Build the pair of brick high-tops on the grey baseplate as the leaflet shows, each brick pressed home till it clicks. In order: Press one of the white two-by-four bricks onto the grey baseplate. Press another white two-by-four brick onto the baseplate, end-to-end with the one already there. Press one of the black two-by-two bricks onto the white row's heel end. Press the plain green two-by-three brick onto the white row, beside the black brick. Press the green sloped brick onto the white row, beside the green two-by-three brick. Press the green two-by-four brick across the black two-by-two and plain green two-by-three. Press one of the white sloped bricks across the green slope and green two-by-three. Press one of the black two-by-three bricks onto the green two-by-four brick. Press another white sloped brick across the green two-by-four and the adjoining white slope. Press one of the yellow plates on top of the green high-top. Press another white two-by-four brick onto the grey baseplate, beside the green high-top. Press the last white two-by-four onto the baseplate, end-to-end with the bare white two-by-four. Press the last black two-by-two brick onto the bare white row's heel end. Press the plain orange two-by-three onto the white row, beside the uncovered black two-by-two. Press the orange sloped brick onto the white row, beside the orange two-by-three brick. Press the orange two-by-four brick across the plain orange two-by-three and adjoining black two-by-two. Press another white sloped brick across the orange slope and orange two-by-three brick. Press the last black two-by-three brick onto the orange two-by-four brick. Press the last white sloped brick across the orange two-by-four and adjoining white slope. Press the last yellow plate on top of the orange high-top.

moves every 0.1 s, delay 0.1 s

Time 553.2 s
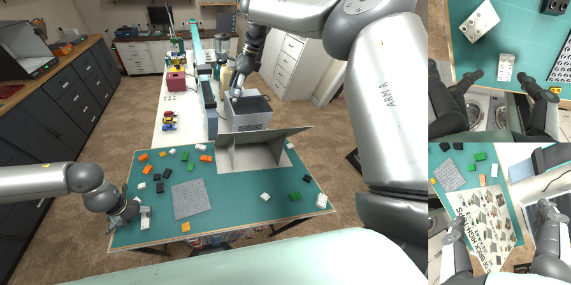C549 R522580395476597495514509599126t500425645i523574647m500574647r477574647e556511322 L421656289500600500596500526061t500541645i523397628m500463647r477397628e360549269

hold
hold
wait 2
L502498498
hold
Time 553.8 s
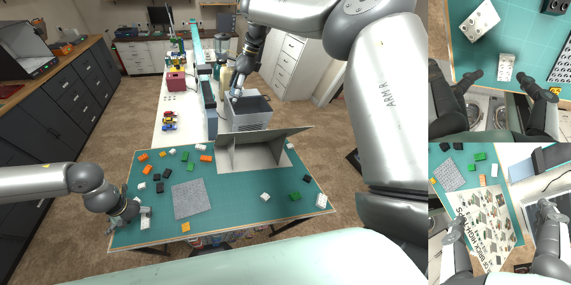C549 R522580395476597494514509599126t500425645i523574647m500574647r477574647e556511322 L421656289500600500596500527060t500540645i523397629m500462647r477397629e360549269

L501499499
hold
hold
L505500499500501500500
L509501499500502501500
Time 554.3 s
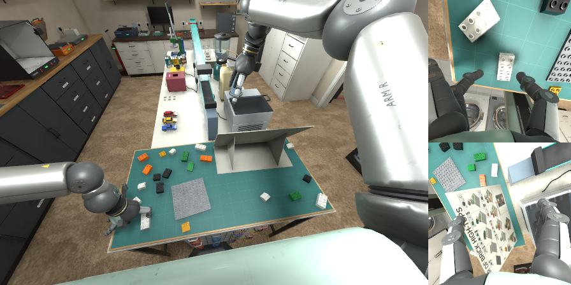C549 R522580395476597494514509599126t500425645i523574647m500574647r477574647e556511322 L422656288500600500596500526060t500540645i523397629m500462647r477397629e360549269

L509500499
L508500499500501500500
hold
hold
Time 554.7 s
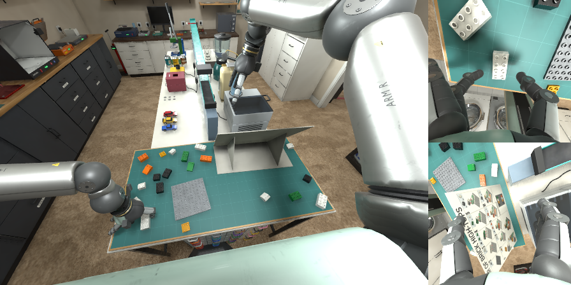C549 R522580395476597494514509599126t500425645i523574647m500574647r477574647e556511321 L425656288500600500597500524060t500540645i523397629m500462647r477397629e362549273

hold
L502504500t500497500m500504500
L504509500t500495500m500505500e502509505
L503513500500501500500m500505500e501516501
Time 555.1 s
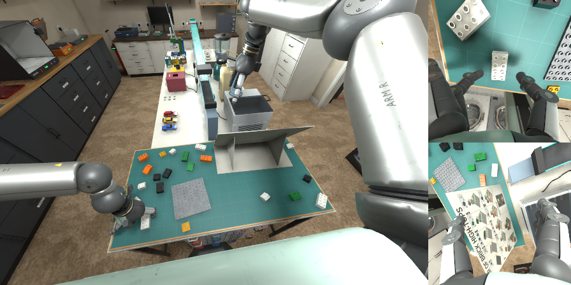C549 R522580395476597495514509599126t500425645i523574647m500574647r477574647e556511322 L425658289500600500597500524058t500539645i523397629m500464647r477397629e363550274

L502514499t500495500m500505500e501515500
L501512499t500495500m500505500e501510501
L502507499t500495500m500505500
L501503499t500495500m500506500
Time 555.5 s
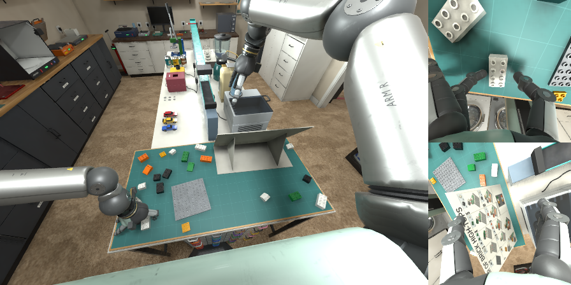C549 R522581395476597494514509599126t500425645i523574647m500574647r477574647e557511322 L426664288500600500597500523047t500534645i523397629m500469647r477397629e363556275

Lt500495500m500506500
Lt500495500m500506500
Lt500494500m500506500
Lt500494500m500506500
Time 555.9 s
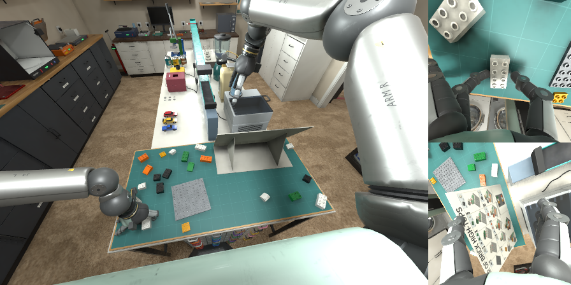C549 R522581395476597494514509599126t500425645i523574647m500574647r477574647e557511322 L426665288500600500597500523035t500529645i523397629m500476647r477397629e363557275

Lt500494500m500506500
Lt500494500m500506500
L501498500t500488496i500501501m500518493r500501501
L503492501500497500500t500477490i500504504m500534482r500504504
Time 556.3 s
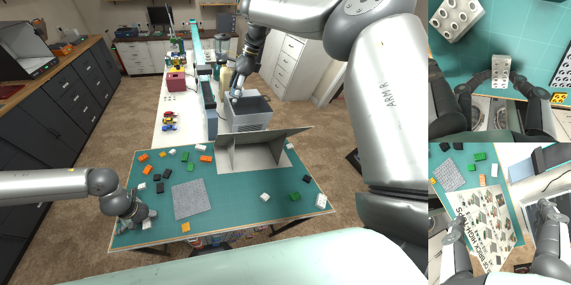C549 R522581395476597494514509599126t500425645i523574647m500574647r477574647e557511322 L426664288500600500597500523028t500525646i523397629m500479648r477397629e363557275

L506485504500492500500t500468484i500507506m500546470r500507506
L514485512500482500500i500508506m500544471r500508506
L522488520500472500500t500469484i500507505m500546470r500507505
L527491524500465500500t500469485i500506505r500506505e524493534
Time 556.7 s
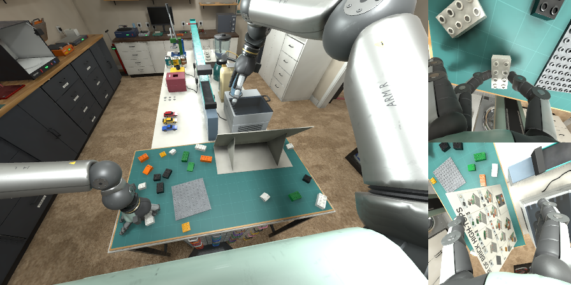C549 R522581395476597495514509599126t500425645i523574647m500574647r477574647e557511322 L430659293500600500590500543024t500523644i523405635m500481647r477405635e365555278

L528492526500463500500i500507504r500507504e528492534
L528494526500463500500i500507504r500507504e527497530
L527495525500462500500i500507504r500507504e525500526
L527498524500462500500i500507504r500507504e525502524
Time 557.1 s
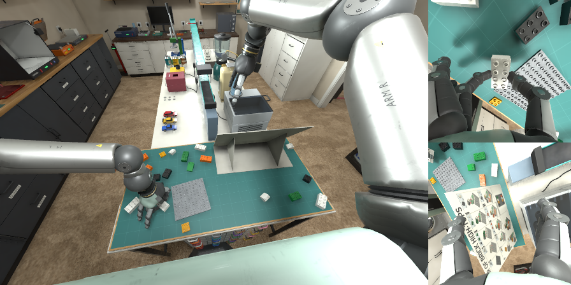C549 R522581395476597494514509599126t500425645i523574647m500574647r477574647e556511321 L442656304500600500554500584024t500522644i523413640m500480647r477413640e376552291

L527500524500463500500i500507504r500507504
L526502525500464500500
L524504523500466500500
L520504519501472500500
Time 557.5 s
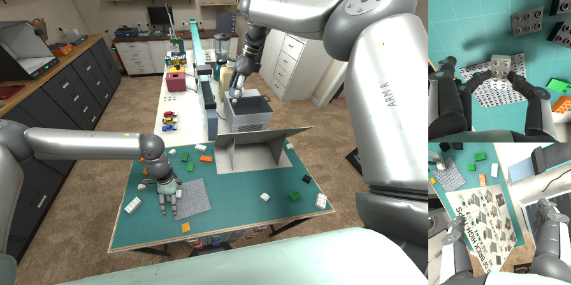C549 R522581395476597494514509599126t500425645i523574647m500574647r477574647e557511322 L452657314499600499507501600024t500522644i523419644m500480647r477419644e388555301

L515504513501480499500
L508502507501488499500
L503501502500494500500
L501500500
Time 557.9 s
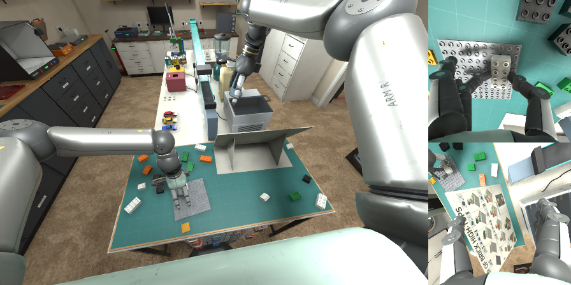C549 R522581395476597494514509599126t500425645i523574647m500574647r477574647e557511321 L459659320500600500475500597024t500522644i523420645m500480647r477420645e394558304

hold
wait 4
L499499499
hold
hold
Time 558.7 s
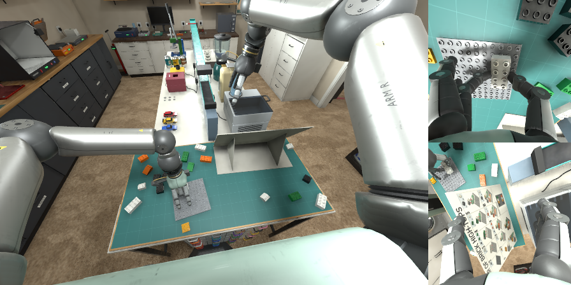C549 R522581395476597494514509599126t500425645i523574647m500574647r477574647e557511321 L459659320500600500473500596024t500522644i523420645m500480647r477420645e395558305

hold
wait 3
L499504501499500500500
L498509504498501501500
L498509503
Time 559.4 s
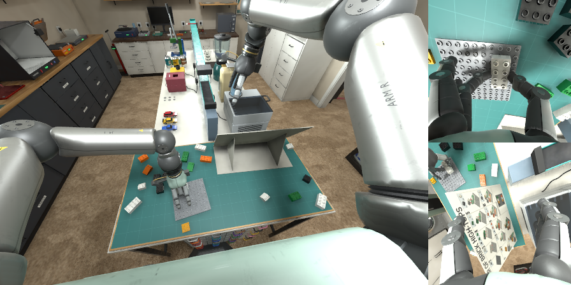C549 R522581395476597494514509599126t500425645i523574647m500574647r477574647e557511322 L459661321499600498473501596024t500522644i523420645m500480647r477420645e395558305

L499505501499501500500
L500502500
L500500500
L501500499
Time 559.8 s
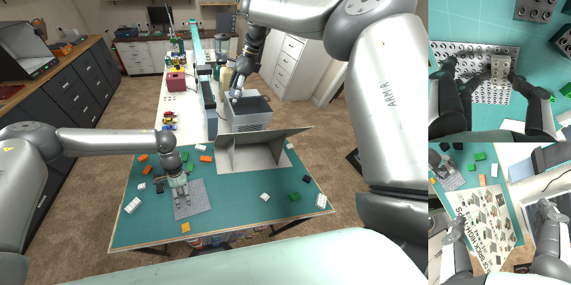C549 R522581395476597494514509599126t500425645i523574647m500574647r477574647e557511321 L459663322499600497474503597024t500522644i523420645m500480647r477420645e396560305

L502500498
L501500497
L500500496
L498500497
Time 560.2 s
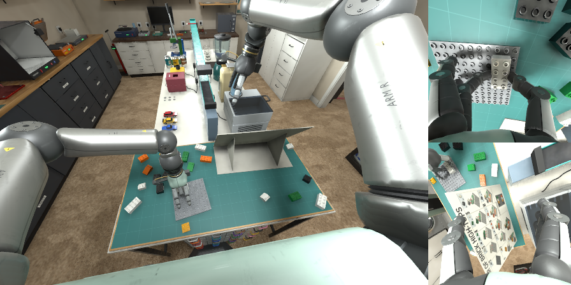C549 R522581395476597494514509599126t500425645i523574647m500574647r477574647e557511321 L459663322499600497474503597024t500522644i523420645m500481647r477420645e396560305

L497500499
L498501500
L500502500
L501501500
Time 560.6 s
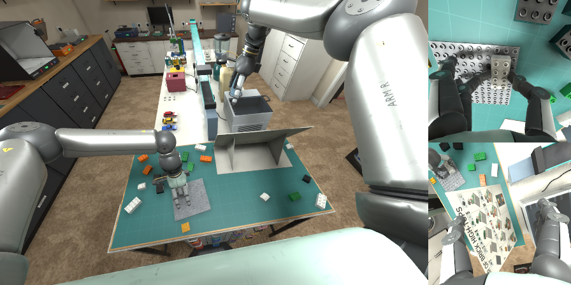C549 R522581395476597495514509599126t500425645i523574647m500574647r477574647e557511322 L458663322499600497474503597024t500522644i523420645m500480647r477420645e395560305

hold
hold
hold
L501505500
L501508500
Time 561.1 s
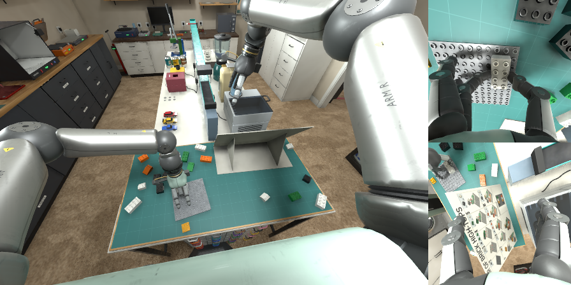C549 R522581395476597494514509599126t500425645i523574647m500574647r477574647e557511322 L458663322499600497474503597024t500522644i523420645m500480647r477420645e396560305

L500511500t500471486i500501500r500501500
L500514499
L500513499t500470485i500502500m500546471r500502500
L500512499500500500500
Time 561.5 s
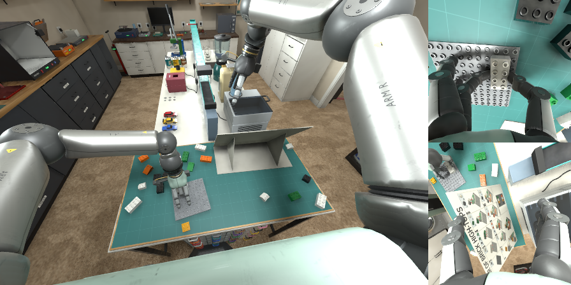C549 R522581395476597495514509599126t500425645i523574647m500574647r477574647e556511323 L458664323499600498474502597024t500522643i523421645m500480646r477421645e396561306

hold
hold
R496499493501494499500 L501508498t500478491m500538481
R491498485501487498500 L501504498t500492498m500515496e503499502
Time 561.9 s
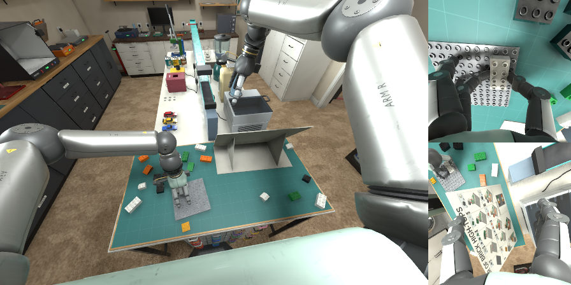C549 R521581395476597494513509599126t500425645i523574647m500574647r477574647e556511323 L458664323499600498474502597024t500521643i523423645m500479646r477423645e396561306

R486496474502479496500 L501502498t500501500m500501500
R482496463503472495500 L501501499m500500501
R485497456503467494500 L501500498t500501500m500500501
R493499457504465494500e505477485 Lm500500501
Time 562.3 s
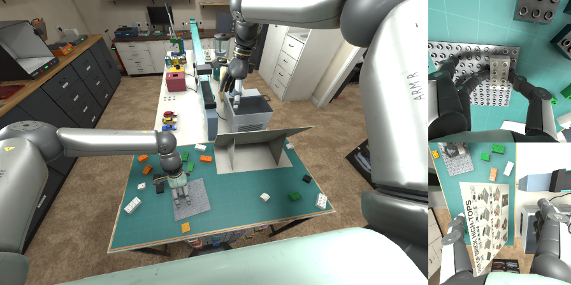C549 R515580382485598491478505597126t500425645i523574647m500574647r477574647e558505318 L458664322499600497474503597028t500523643i523423645m500477646r477423645e396560305

R512502473505465495500 L501500499t500502500i500498499m500497500r500498499
R531504491505465496500e513491492 L500497499t500508501i500491496m500491500r500491496
R540507507505466497500e514501499 L498491498500499500500t500514501i500484491m500486499r500484491
R539507516505468498500e512506503 L492485497500496500500t500516501m500486499
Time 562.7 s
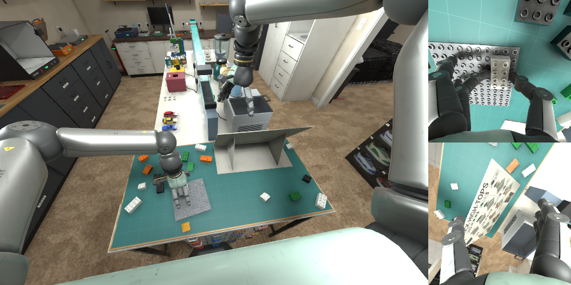C549 R522581374497600494431502572126t500425645i523574647m500574647r477574647e564497312 L458663322499600497474502597036t500527644i523418643m500473647r477418643e396560306

R531507516504474499500e509508505 L477484491501491500500t500511501i500485490m500491500r500485490
R522505511503480499500e508508504 L461485485501485500500t500505500i500488492r500488492
R512502505503488499500 L452488482501482500500t500502500
R504500501502495499500 L449491481501481500500i500496496r500496496
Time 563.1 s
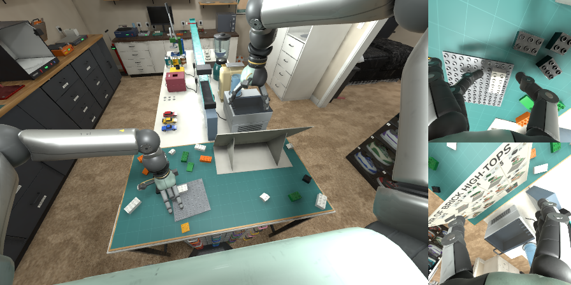C549 R535584380499600499410500543126t500425645i523574647m500574647r477574647e569499312 L445656317499600498458501591059t500539645i523400632m500462647r477400632e385555299

L448496480500481500500i500498498
R501500499 L449499480500480500500i500499499r500499499
R501500500500500500500 L451502481501481500500e467498453
L455504483501483500500e474499456
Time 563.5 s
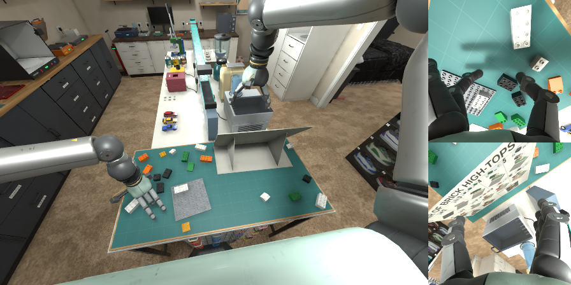C549 R536585380500600501409500541126t500425645i523574647m500574647r477574647e571499312 L423655310500600499433501574060t500539645i523397629m500462647r477398629e367554280

L463504486500485500500e482500465
L473503489500489501500
L484501494500494501500
R502500499 L493500497500497501500
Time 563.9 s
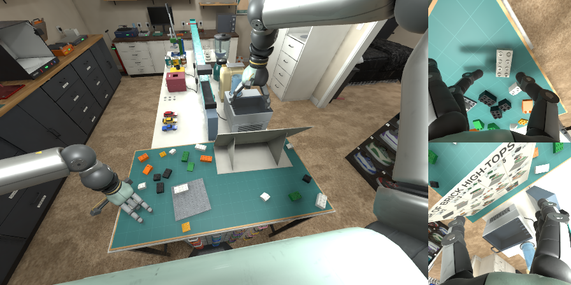C549 R536584381500600501409500541126t500425645i523574647m500574647r477574647e571499313 L408657305500600500419500559060t500540645i523398629m500462647r477398629e357554264

L499500499
hold
hold
hold
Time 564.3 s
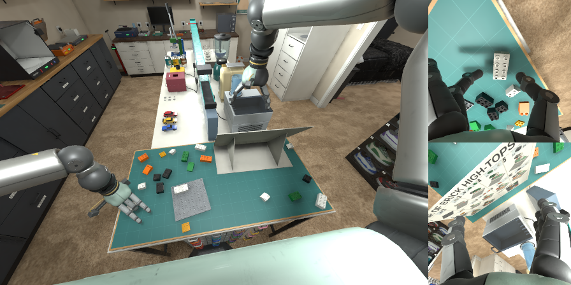C549 R536585381500600500409500541126t500425645i523574647m500574647r477574647e571499312 L407657305500600500419500558060t500540645i523398629m500462647r477398629e356554262

hold
hold
L502499500
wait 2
R501499499
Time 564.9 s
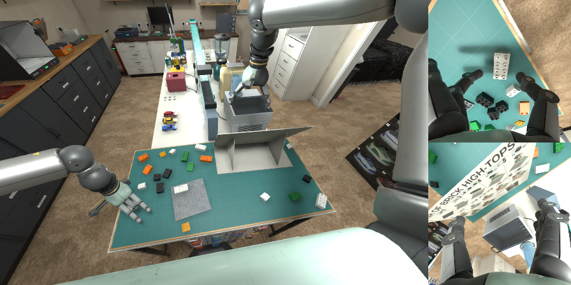C549 R536585381500600501409500541126t500425645i523574647m500574647r477574647e571499312 L407657305500600500419500558060t500540645i523398629m500462647r477398629e357554263

R501499499
Lt500498500m500502500
L500503499t500495500m500505500
L499508499
L499513499t500495500m500505500
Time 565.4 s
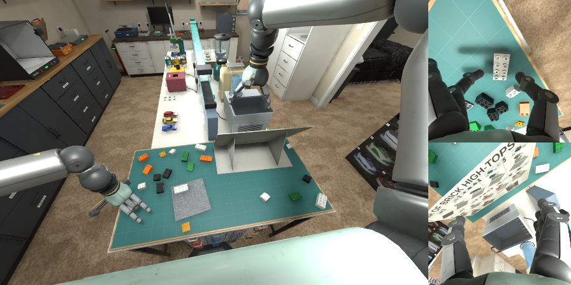C549 R536584381500600501409500541126t500425645i523574647m500574647r477574647e571499312 L407658305500600500419500558058t500538645i523398629m500463647r477398629e357554263

L499514499t500495500m500505500
L500511499t500495500m500505500
L501507499m500505500
L501503499t500496500m500505500
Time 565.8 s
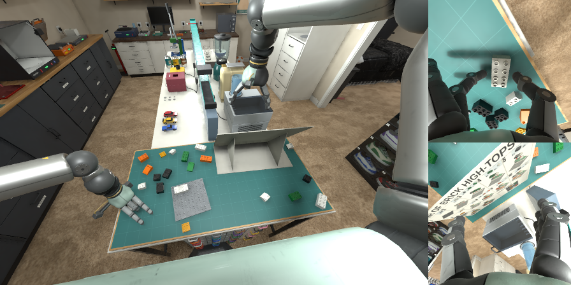C549 R536585381500600501409500541126t500425645i523574647m500574647r477574647e571499312 L406664305500600500419500558045t500532645i523398629m500469647r477398629e357557263

Lt500495500m500505500
Lm500505500
Lt500495500m500505500
Lt500495500m500505500
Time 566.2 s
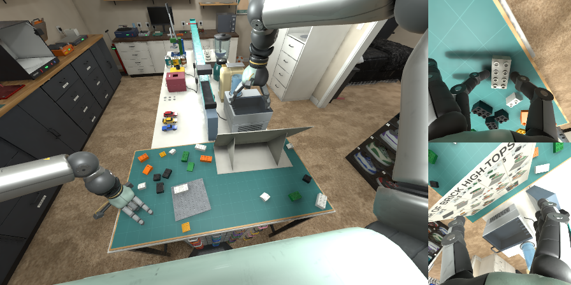C549 R536585381500600501409500541126t500425645i523574647m500574647r477574647e571499312 L406664305500600500419500558035t500528645i523398629m500475647r477398629e357557264

Lm500505500
Lt500496500m500505500
L501498499t500495499m500509498
L504491500500501499500t500483494i500505504m500526488r500505504
L510483503500503499500t500472487i500506505m500540476r500506505
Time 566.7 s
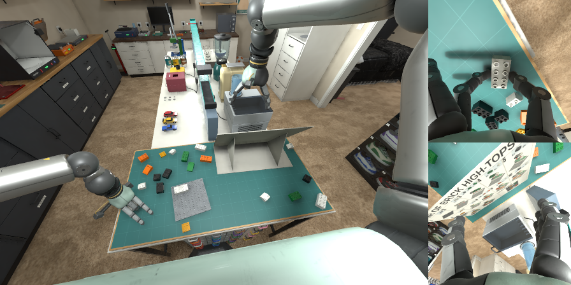C549 R536585381500600501409500541126t500425645i523574647m500574647r477574647e571499312 L406664305500600500419500558028t500525645i523398629m500479647r477398629e357557264

L525478508500507500500t500469484i500506505m500543472r500506505
L542478513500512501500t500468484i500506505m500543473r500506505e518490540
L552480516500515501500t500469485i500506505r500506505
L556483518500515500500t500470486i500507505r500507505
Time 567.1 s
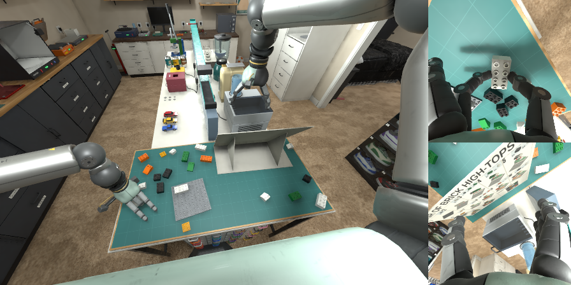C549 R536584381500600501409500541126t500425645i523574647m500574647r477574647e571499313 L417656309500600500425500567024t500523644i523404634m500481646r477404634e362554272

R502500499 L557488518500515500500i500507504r500507504e540486553
L557492518500517500500i500506504r500506504e549484552
L557496518500517500500i500506504r500506504
L557500518500516500500i500507504r500507504
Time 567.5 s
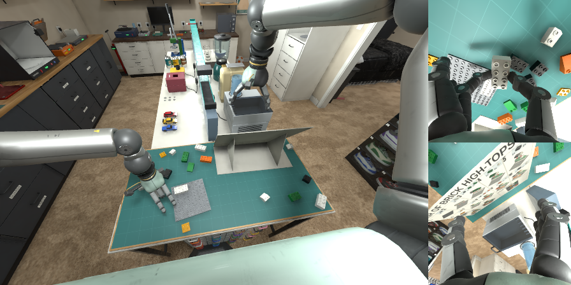C549 R536585381500600501409500541126t500425645i523574647m500574647r477574647e571499312 L441651316500600500444500583024t500523644i523412640m500481646r477412640e379549294

L555503517500515500500i500504502r500504502
L552506516500515500500
L541508512500512500500i500502501r500502501
L529509509501508499500
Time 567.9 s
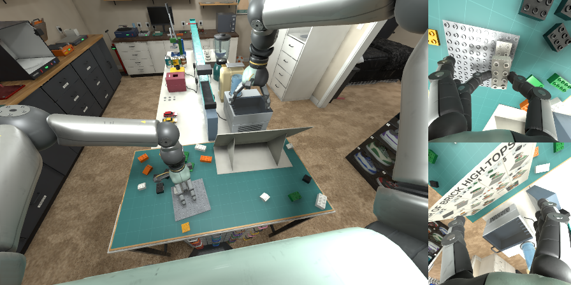C549 R536585381500600501409500541126t500425645i523574647m500574647r477574647e570499312 L465653324499600499465500594024t500523644i523417643m500481646r477417643e401551308

L515507504501505499500
L505504500
L501502499
L499500499
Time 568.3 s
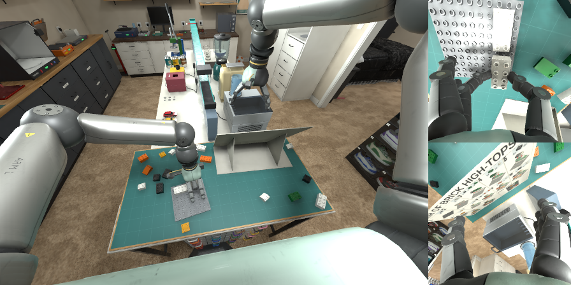C549 R536585381500600501409500541126t500425645i523574647m500574647r477574647e570499312 L474656326499600500473500596024t500523644i523419644m500481646r477419644e409554312

hold
hold
hold
hold
hold
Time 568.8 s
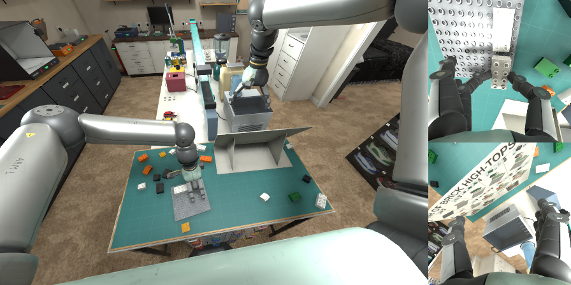C549 R536585381500600501409500541126t500425645i523574647m500574647r477574647e570499312 L474656326500600500473500596024t500523644i523419644m500481646r477419644e409554312

L498500499
hold
hold
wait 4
L499502498e502499501
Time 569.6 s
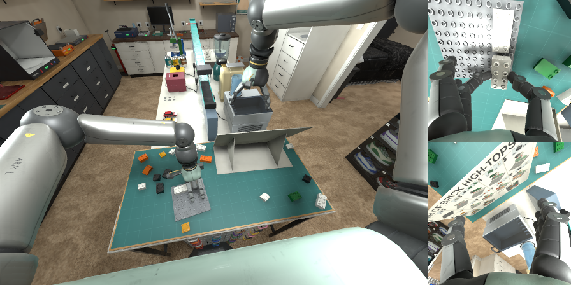C549 R536585381500600501409500541126t500425645i523574647m500574647r477574647e570499312 L474656326500600500473500596024t500523644i523419644m500481646r477419644e409554311

L499505497499499500500
L500510497
L500513498
L499511499
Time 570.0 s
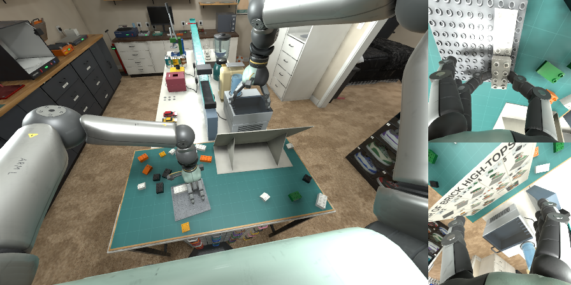C549 R536584381500600501409500541126t500425645i523574647m500574647r477574647e570499312 L474659326500600499472501596024t500523644i523419644m500481646r477419644e410554312

L498507499
L498503499
L499500500
L500500499
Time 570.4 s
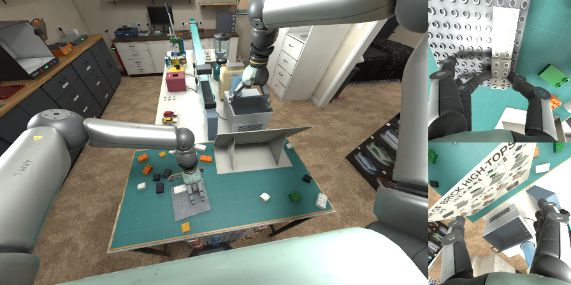C549 R536584381500600501409500541126t500425645i523574647m500574647r477574647e570499312 L473662326500600499472501596024t500523644i523419644m500481646r477419644e410557312

L500500497
L500500496
L499500497
L498500500
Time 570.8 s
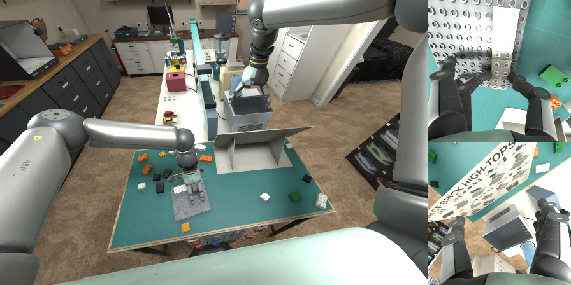C549 R536584381500600500409500541126t500425645i523574647m500574647r477574647e570499312 L473662325500600499472501596024t500523644i523419644m500481646r477419644e410557311

L498500501
L499500500
L500501499
hold
hold
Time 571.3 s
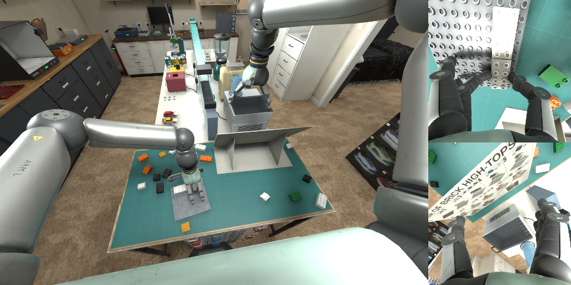C549 R536584381500600501409500541126t500425645i523574647m500574647r477574647e570499312 L473662326500600499472501596024t500523644i523419644m500481646r477419644e410557312

L500504499
L500508499
L500511498
L500514498
L499513498
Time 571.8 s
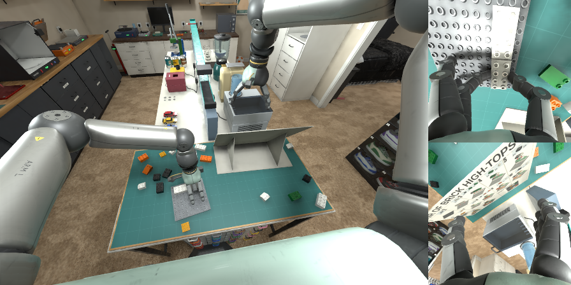C549 R536584381500600501409500541126t500425645i523574647m500574647r477574647e570499313 L473663326500600500472500596024t500522644i523419644m500480646r477419644e410558312

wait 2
Ri500502499r500502499
Ri500510496r500510496
Ri500517491r500517491
Ri500516491r500516491
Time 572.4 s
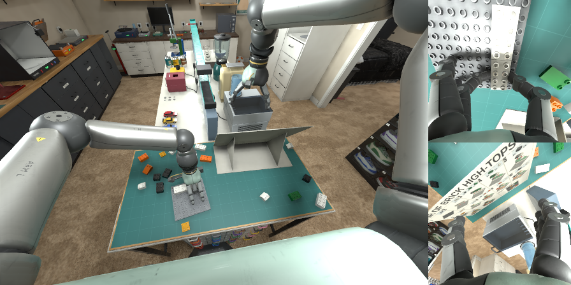C549 R536584381500600501409500541126t500425645i523576646m500574647r477576646e570499313 L473664327500600500472500596024t500522643i523419644m500480645r477419644e410558312

Ri500516490r500516490
Ri500515489r500515489
hold
hold
